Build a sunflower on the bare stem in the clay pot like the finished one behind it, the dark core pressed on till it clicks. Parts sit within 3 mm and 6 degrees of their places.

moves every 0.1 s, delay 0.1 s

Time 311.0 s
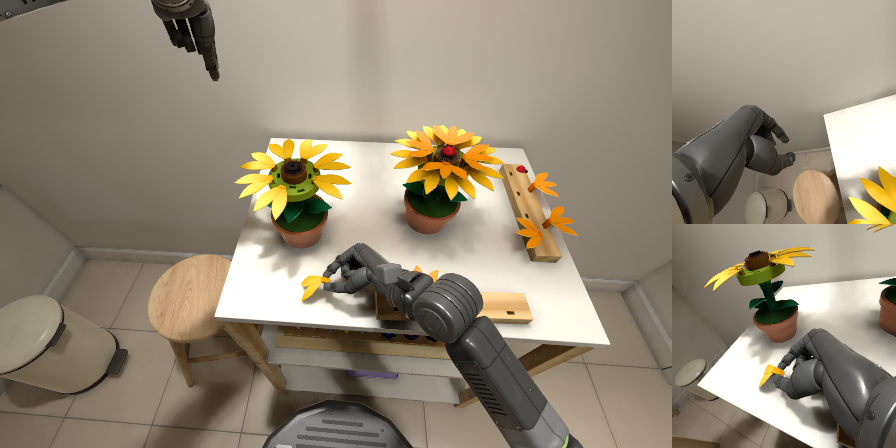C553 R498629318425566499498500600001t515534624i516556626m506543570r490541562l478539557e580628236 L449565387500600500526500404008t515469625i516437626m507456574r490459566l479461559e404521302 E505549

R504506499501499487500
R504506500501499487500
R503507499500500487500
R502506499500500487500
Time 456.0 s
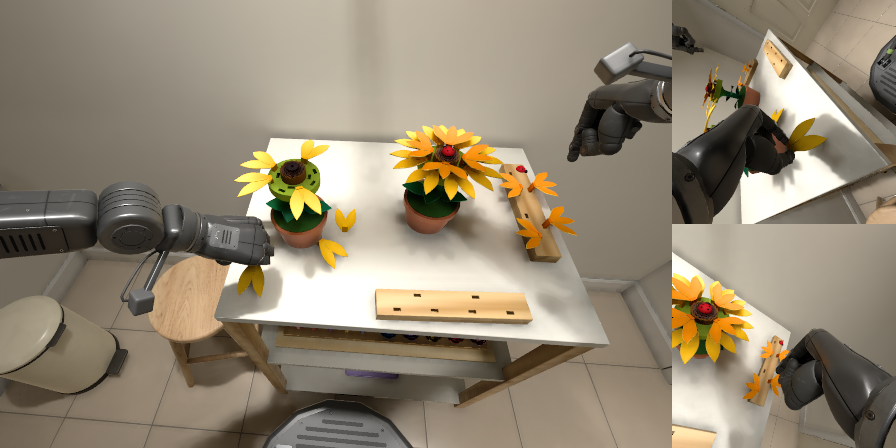C553 R591577342500600500515500599000t521544580i517548625m506543574r490540566l478539560e632528252 L464620323504593537400501509002t515466624i516442626m506456572r490460564l479461558e374546278 E505549

L504444495496512500500e500484495
L508445505493513501500e507481511
L512447517489513502500e518477528
L515451527487512503500e528474539
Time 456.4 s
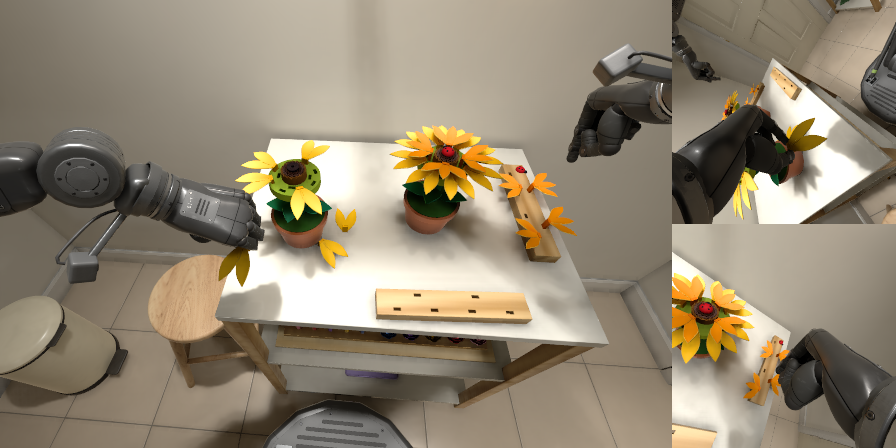C553 R591577342500600500515500599000t521544580i517548625m506543574r490540566l478539560e632528253 L465599320509594532403501525002t515466624i516442626m506456572r490460564l479461558e373540275 E505549

L517462536486510504500
L519474540486509505500
L519489537488508505500
L518500532491506504500i500502499
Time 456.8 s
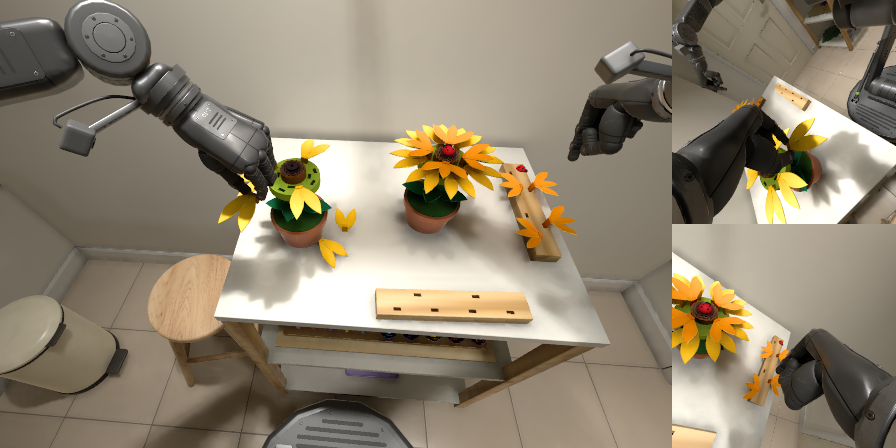C553 R591576342500600500515500599000t521544580i517548625m506543574r490540566l478539560e632528252 L472583332508599512408502539002t515466624i516442626m506456572r490460564l479461558e387531292 E505549

L513506524494504503500e532499526
L510509518496502502500
L505510510498501502500
L501512503499500501500
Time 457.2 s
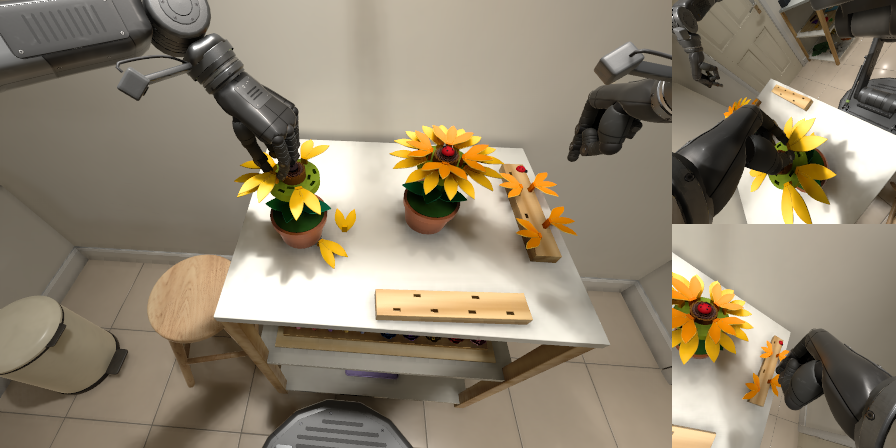C553 R591577342500600500515500599000t521544580i517548625m506543574r490540566l478539560e632528252 L478584343504600501411503545002t515466624i516442625m506456572r490460564l479461558e400531303 E505549

L499509500
L498507499
L499503499
L499501499
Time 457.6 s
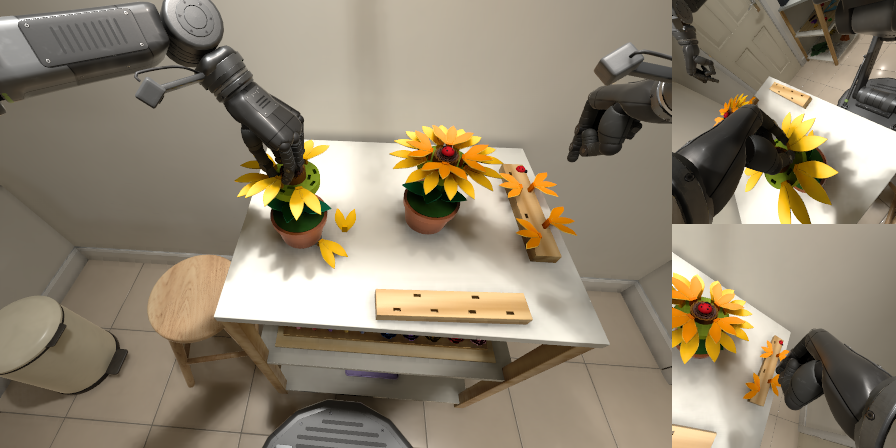C553 R591577342500600500515500599000t521544580i517548625m506543574r490540566l478539560e632528252 L478589344503600500411502545002t515466624i516442625m506456572r490460564l479461558e402533305 E505549

hold
hold
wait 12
L500500500500498501500
L501501501499496502500
